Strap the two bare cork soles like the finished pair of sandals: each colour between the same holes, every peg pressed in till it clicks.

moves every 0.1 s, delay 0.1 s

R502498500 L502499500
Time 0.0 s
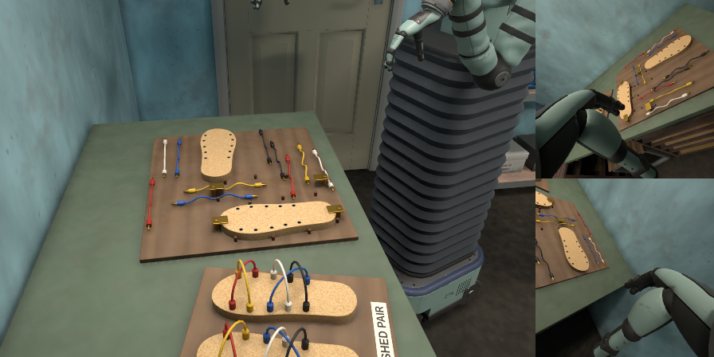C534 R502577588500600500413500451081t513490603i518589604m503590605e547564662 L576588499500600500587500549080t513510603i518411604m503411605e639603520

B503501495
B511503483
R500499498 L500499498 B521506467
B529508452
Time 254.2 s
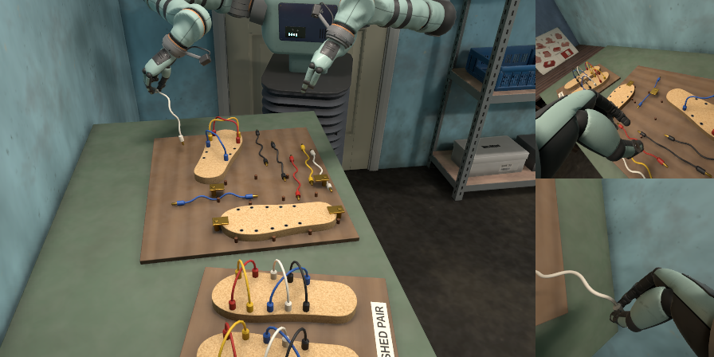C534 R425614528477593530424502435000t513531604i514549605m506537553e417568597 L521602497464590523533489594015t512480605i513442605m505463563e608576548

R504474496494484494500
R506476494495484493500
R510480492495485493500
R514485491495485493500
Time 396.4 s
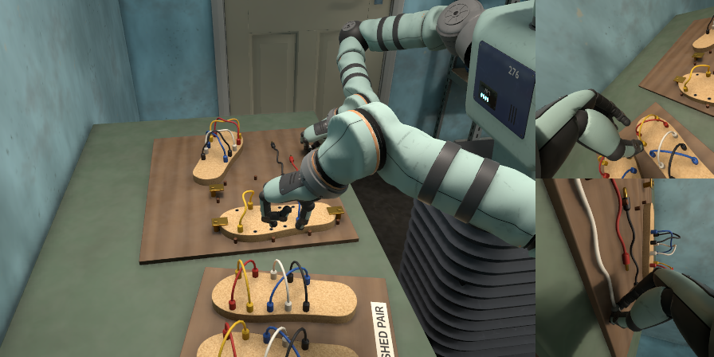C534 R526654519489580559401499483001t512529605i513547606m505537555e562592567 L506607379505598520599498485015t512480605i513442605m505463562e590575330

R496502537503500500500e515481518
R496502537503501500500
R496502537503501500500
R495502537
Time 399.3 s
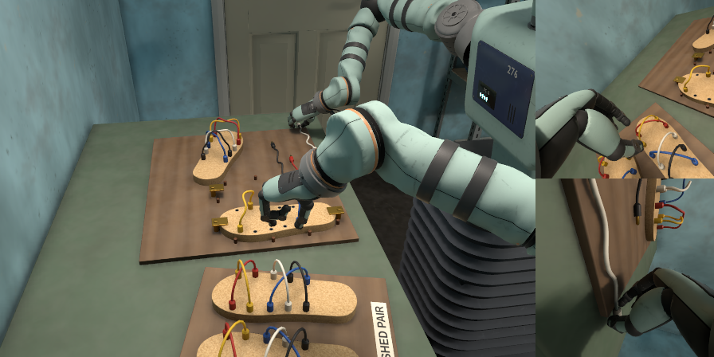C534 R522655551490576564401501484008t513524605i513554605m505536562e577577581 L505607379506598520599498485015t512480605i513442605m505463562e590575330

R502498500
hold
hold
Rt500503500i500497500
Rt500506500i500495500
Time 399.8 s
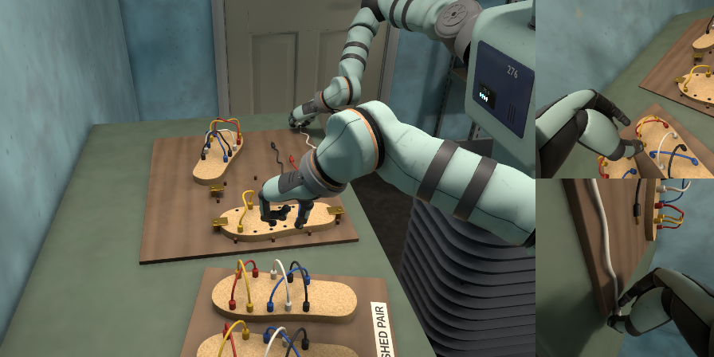C534 R522655551490576564401501484007t513525605i513553605m505536562e577577581 L505607379506598520599498485015t512480605i513442605m505463562e590575330

Ri500495500
Rt500506500i501494500
Rt500502499i500498499
Rt500507497i501493497m500500499
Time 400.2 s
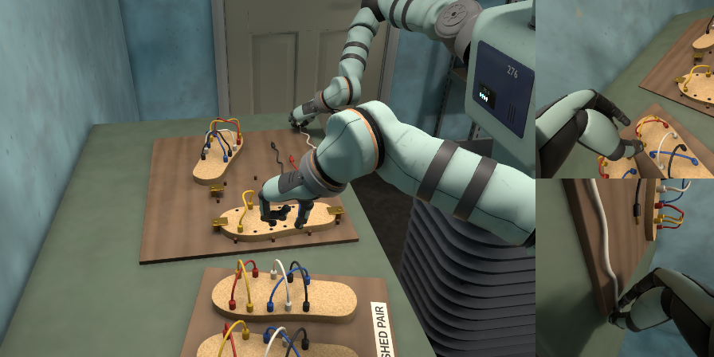C534 R522655551490576564401501484002t513528605i513550606m505536562e577577581 L505607379506598520599498485015t512480605i513442605m505463562e590575330

Rt501512495i502488495m500500497
Rt501515495i502486495
Rm500500497
Rm500500497
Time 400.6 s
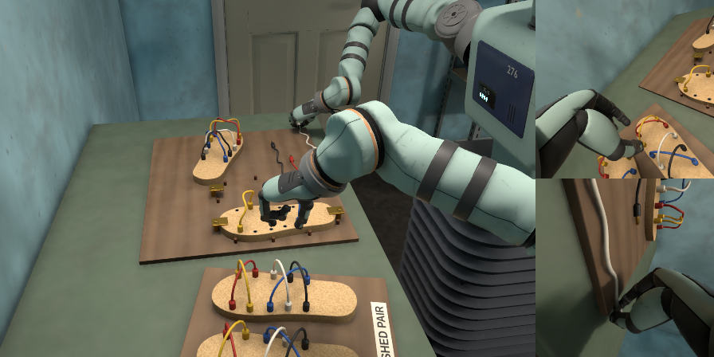C534 R522655551490576564401501484000t513530604i513549605m505537559e577577581 L505607379506598520599498485015t512480605i513442605m505463562e590575330

hold
Rm500500497
R501497500
R501495500
R501492500m500500498
R501488500
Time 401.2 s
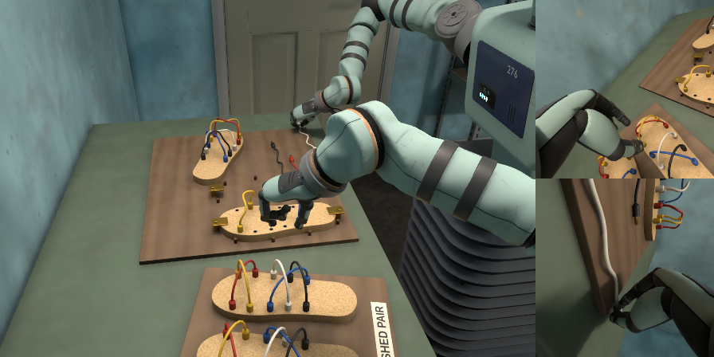C534 R522654551490576564401501484000t513530604i513549605m505537556e577576581 L505607379506598520599498485015t512480605i513442605m505463562e590575330

R501485500
R500486500m500501498
R500489500
R501494500
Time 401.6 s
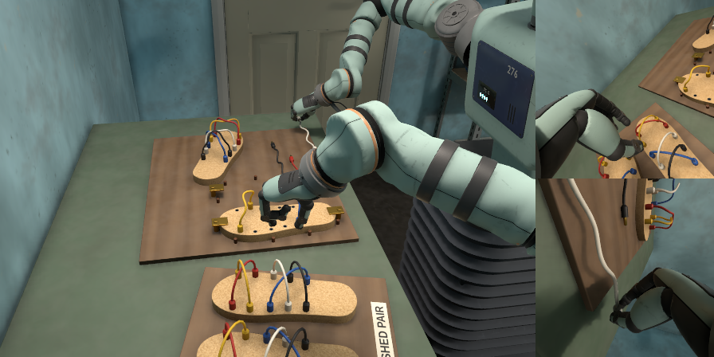C534 R522649551490576564401500484000t513530604i513549605m505537554e579572582 L505607379506598520599498485015t512480605i513442605m505463562e590575330

hold
hold
hold
Re502506501
